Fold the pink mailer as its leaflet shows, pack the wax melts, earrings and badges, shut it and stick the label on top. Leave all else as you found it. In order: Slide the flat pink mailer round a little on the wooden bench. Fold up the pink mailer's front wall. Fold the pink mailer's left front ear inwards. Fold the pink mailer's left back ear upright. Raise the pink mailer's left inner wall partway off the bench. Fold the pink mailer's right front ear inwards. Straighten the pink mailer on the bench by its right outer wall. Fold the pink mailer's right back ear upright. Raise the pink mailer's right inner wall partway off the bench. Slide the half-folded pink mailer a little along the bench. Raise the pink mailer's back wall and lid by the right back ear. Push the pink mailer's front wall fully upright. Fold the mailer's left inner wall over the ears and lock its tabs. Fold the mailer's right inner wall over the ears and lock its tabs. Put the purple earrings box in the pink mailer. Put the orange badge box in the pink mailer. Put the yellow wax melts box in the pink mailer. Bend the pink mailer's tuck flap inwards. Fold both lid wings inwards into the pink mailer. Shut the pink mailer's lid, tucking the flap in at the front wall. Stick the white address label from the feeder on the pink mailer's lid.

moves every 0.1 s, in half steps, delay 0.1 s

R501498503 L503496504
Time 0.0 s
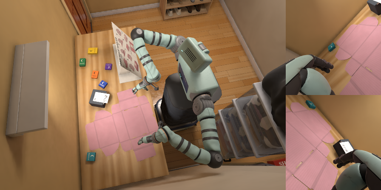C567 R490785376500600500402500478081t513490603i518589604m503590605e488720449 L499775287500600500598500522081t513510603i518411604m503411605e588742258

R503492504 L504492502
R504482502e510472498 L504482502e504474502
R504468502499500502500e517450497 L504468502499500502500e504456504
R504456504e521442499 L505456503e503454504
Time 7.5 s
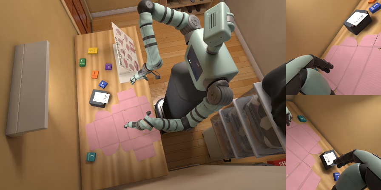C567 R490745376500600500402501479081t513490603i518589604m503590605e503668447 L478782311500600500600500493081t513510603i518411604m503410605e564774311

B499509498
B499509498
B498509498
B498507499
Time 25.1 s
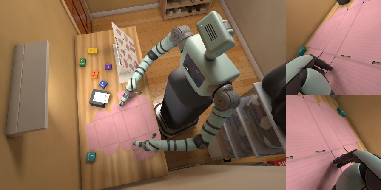C567 R460819369500600500427500432081t513490603i518589604m503590605e515773448 L486820286500600500599500488060t513511603i513412604m506463562e582766283

R502504500 L502506500
R502506500 L502508502
R502508502500498500500 L502510502
R502510502 L502510500
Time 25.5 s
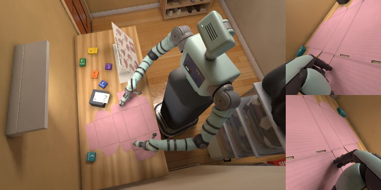C567 R460820369499600499427499432081t513490603i518589604m503590605e515773448 L486821286499600500599501488061t512511603i512412604m506463562e581766284

Li501498499
hold
R500510500 L504510501
R509510506503498497500 L519510508500498500500
R517510514503494497500m501499502 L537510518500494500500t502499501
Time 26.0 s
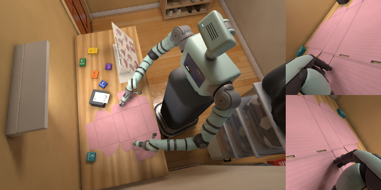C567 R460820369499600499427498432081t513489603i518589604m503591604e516774449 L487821286499600500599501488060t511511603i512412604m506463562e583767284

R522508519503492497500 L548510525500492498500
R526508520503492497500m501494503 L551510528500492500500t505501500
R528508522502492498500m501492502 L551508530500492500500t506501500
R528508521502492498500t501497499m501490502 L551508528502492500500t507502500i502498500
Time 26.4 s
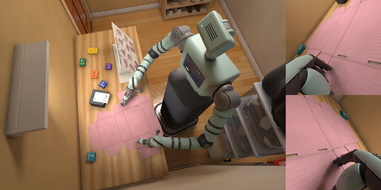C567 R463820372499600499430498428081t512491604i518589604m503596604e517774453 L494821290500600499600500493059t509509603i512411604m506463562e590769284

R526508520503492497500t502497499m501489502 L549508527502492500500t507502500
R524508520501492496500m501488502 L545508526500492500500t507502500i502499500
R517508514501494496500m501488502 L531508519t508502500
Rm501487502 L514508509
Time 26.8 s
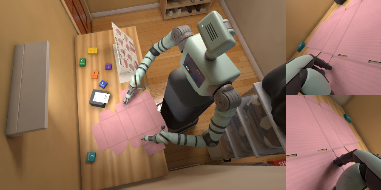C567 R469820376499600498435498424081t512489603i518589604m503594604e520773459 L505821296500600499600500499060t511509604i513410603m506463562e601773287

Rm501487502 Lt507502499i501501500
Rm501487502 Lt507503499
R504504501505498497500m501486503 L505504503t505499500i500503501
R508480490505484497500t502500500 L507482506502500502500t501493501i499508502
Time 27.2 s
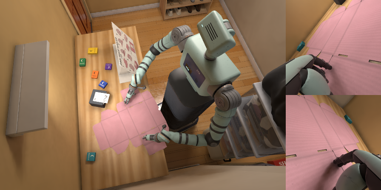C567 R469820376499600498435498424081t512488603i518589604m503593604e520773459 L505821297500600499600500499061t512511603i514410603m506463562e601773287

R514456474502468498500m502486502 L508454510502502502500t500489498i499514496
R517456449500460498500t500501501m501500500 L519448525501508506500t498487493i499516489
R523472425500458498500t499501501m500508499 L531460544502512511500t499487488i500512487
R525484415500458500500m499510499 L537474553503514513500t499490491i500505494
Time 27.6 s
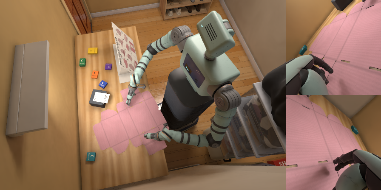C567 R472814367500600500456500410081t514488603i518589604m504581607e510769453 L508813301497600500600503495039t513497600i512428597m506463562e606773286

R525486415500460500500 L541484556503514513500t500492499i501506500m500500499
R525486415500460500500 L542490558503516513500t500502500i500500499m499500500
R524492417500460500500 L542490560503516513500t500500497i500501498m500500501
R521512431498460500500 L541492558503514513500m500500501
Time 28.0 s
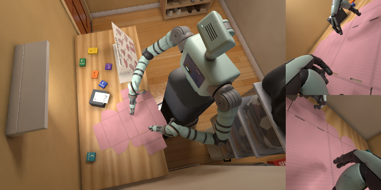C567 R477811348500600500486500401081t513490603i518589604m504589606e503765437 L516810313487599503598514484030t513490595i513432593m505463562e617774289

R515532448498462500500 L542492558503516513500i500500499
R510532472498476500500 L542490560503516513500t500494498i501505498m500500499
R504520491500490500500 L542492560504514511500t500500499i500500499m500501500
R502510502 L540500560502514511500t500500499i500499500m500501500
